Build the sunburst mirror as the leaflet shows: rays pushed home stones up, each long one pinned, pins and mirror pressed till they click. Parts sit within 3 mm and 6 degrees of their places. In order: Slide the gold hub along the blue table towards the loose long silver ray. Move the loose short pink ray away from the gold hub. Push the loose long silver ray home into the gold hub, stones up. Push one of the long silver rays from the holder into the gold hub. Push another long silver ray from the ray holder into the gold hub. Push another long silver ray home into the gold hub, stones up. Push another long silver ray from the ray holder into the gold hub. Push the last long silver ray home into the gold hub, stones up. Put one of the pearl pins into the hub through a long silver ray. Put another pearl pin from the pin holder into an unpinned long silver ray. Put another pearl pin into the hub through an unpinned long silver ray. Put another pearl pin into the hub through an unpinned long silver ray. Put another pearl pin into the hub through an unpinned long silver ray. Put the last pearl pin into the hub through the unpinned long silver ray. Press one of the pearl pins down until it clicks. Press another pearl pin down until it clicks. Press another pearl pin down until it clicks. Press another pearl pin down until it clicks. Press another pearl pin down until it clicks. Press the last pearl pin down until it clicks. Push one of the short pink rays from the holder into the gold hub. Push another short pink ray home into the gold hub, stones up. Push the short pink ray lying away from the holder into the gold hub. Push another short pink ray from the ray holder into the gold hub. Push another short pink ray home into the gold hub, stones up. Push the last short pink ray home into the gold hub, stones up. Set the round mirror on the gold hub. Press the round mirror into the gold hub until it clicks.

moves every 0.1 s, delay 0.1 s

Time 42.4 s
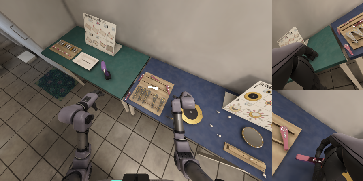C566 R597684313499600502565499576006t513531608i522559610m505545563r488543555l472540551e568653213 L438655297504599513474514404096t515512623i526395624m505394625r484394622l460398603e430653200 E500566

R548504538504505501500
R547504537504505501500
R543504533503505501500
R533506526502504501500
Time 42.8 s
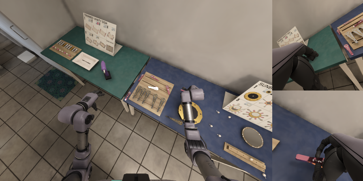C566 R617686329497600506570498571006t513531608i522559610m505545563r488543555l472540551e583648227 L438655297504599513474514404096t515512623i526395624m505394625r484394622l460398603e430653200 E500566

R521510517502502500500t507518492i499482487l500501500
R509519507
R502526501501500500500
R499524500
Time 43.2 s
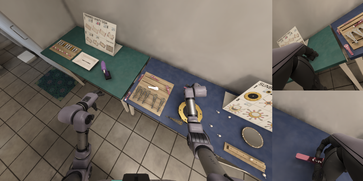C566 R626692336496600508572497569006t514531609i522559610m505545563r488543555l472540551e587643236 L438655297504599513474514404096t515512623i526395624m505394625r484394622l460398603e430653200 E500566

R499519500
R499510500
hold
hold
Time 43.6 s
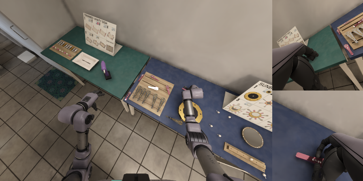C566 R625699336496600509572497569006t515530609i522559610m505545563r488543555l472541551e585644237 L438655297504599513474514404096t515512623i526395624m505394625r484394622l460398603e431653200 E500566

R500500500
hold
R500501500
R500502500
R500503500
R500503501
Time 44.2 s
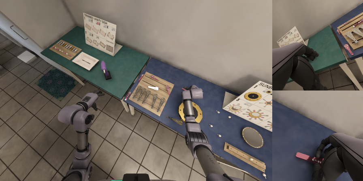C566 R625699336496600509572497569006t515530609i522559610m505545563r488543555l472541551e585644237 L438655297504599513474514404096t515512623i526395624m505394625r484394622l460398603e431653200 E500566

R500503501
R500500499
hold
hold
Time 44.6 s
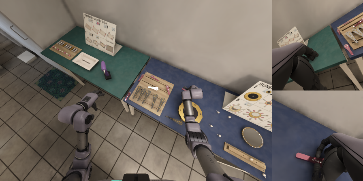C566 R625700335496600509572497569006t515531609i522559610m505545563r488543555l472541551e585644237 L438655297504599513474514404096t515512623i526395624m505394625r484394622l460398603e431653200 E500566

R500500501
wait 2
Rt504514494i499487491
Rt501504499i499496498
Rt500499500i500501500
hold
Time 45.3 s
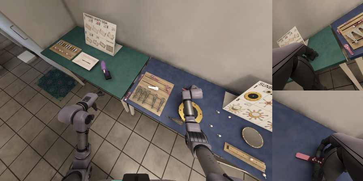C566 R625700336496600509572496569007t515530609i522559610m505545563r488543555l472541551e585644237 L438655297504599513474514404096t515512623i526395624m505394625r484394622l460398603e431653200 E500566

Rt500498500i500501500
Ri500501500
Rt500496500i500504500
Rt501494500i501508500m500499504r500498503l500499503
Rt501494500i501508500m500499506r500499505l500499504
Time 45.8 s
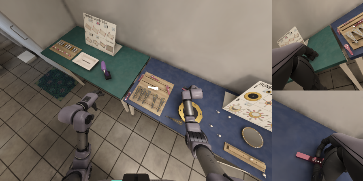C566 R625700336496600509572496569012t515527609i522562610m505545563r488543556l472540551e585644237 L438655297504599513474514404096t515512623i526395624m505394625r484394622l460398603e431653200 E500566

Rt501497500i501505499m500500506r500499505l500499504
Rt500500499m500500506r500499506l500499504
Rt500501500m500499505r500499505l500499504
R500498500m500499504r500499504l500499503
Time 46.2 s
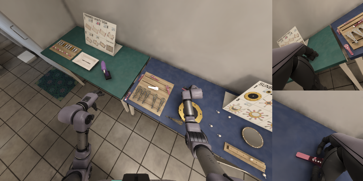C566 R625700336496600509572497569018t516523608i523569610m505544571r489541563l473539557e585644237 L438655297504599513474514404096t515512623i526395624m505394625r484394622l460398603e431653200 E500566

R500493500l500499502
R500486500m500500501
R500477500
R500471500r500500501
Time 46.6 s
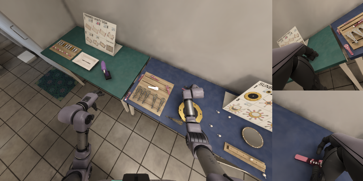C566 R625695336497600509572496569017t516524609i523569609m505543574r489540565l473538559e585644236 L438655297504599513474514404096t515512623i526395624m505394625r484394622l460398603e431653200 E500566

R501475500
R501483500
R500493500
hold
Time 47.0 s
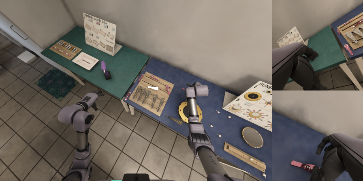C566 R626686336497600509572496569017t516524609i523569609m505543574r489540566l473538559e588643235 L438655297504599513474514404096t515512623i526395624m505394625r484394622l460398603e430653200 E500566

R500500500
hold
R500499500t500498500i500502500
R499495500t500497500i500503500
R496492498
R488494494499497499500
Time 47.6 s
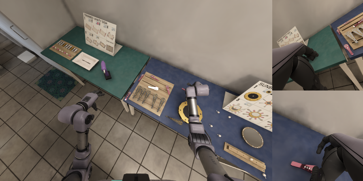C566 R625684336496600509572496569021t515522609i523571609m505543574r489540566l473538559e588643235 L438655297504599513474514404096t515512623i526395624m505394625r484394622l460398603e431653200 E500566

R476498488498493499500
R461501481497489499500
R451503477496487498500
R449504476496486498500
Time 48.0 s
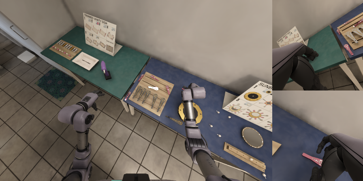C566 R612683329498600505563497578022t515521609i523572610m505543574r489540566l473538559e584647229 L438655297504599513474514404096t515512623i526395624m505394625r484394622l460398603e431653200 E500566

R453503478496487499500
R467502483497490499500
R479501489498494499500
R491501495
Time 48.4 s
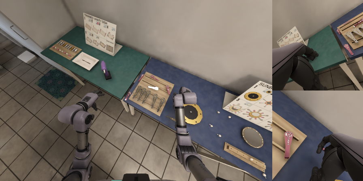C566 R595684320500600500549499587022t515521609i523572610m505543574r489540566l473538559e572652220 L438655297504599513474514404096t515512623i526395624m505394625r484394622l460398603e431653200 E500566

R497500500500499500500
hold
hold
B499501499
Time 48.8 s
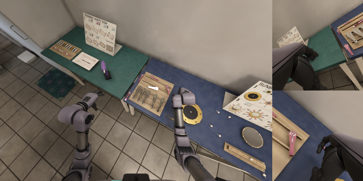C566 R593684320501600500548500588022t515521609i523572610m505543574r489540566l473538559e569652219 L438655297504599513474514404096t515512623i526395624m505394625r484394622l460398603e431653200 E500566

B494507492
B484517481
B474528469
B468536460
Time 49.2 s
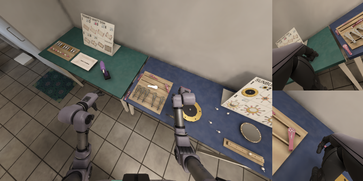C566 R591685319501600500548500588022t515521609i523572610m505543574r489540566l473538559e568653221 L435656297504599513474514405096t515512623i526395624m505394625r484394622l460398603e429654200 E500566

B463542453
B462543452
B464541455
R501499501500500500500 B468536460
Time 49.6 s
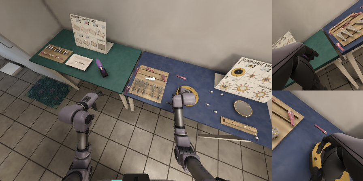C566 R591683315500600500549500587022t515521609i523572610m505543574r489540566l473538559e567651219 L434654295504599513472514405096t515512623i526395624m505394625r484394622l460398603e428652199 E500566

B477526471
B485516482
B495505493
hold
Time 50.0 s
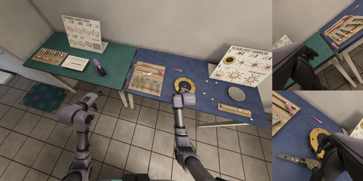C566 R588683318500600500548500588022t515521609i523572610m505543574r489540566l473538559e565651218 L432653296504599513474514404096t515512623i526395624m505394625r484394622l460398603e426651199 E500566

hold
hold
hold
hold
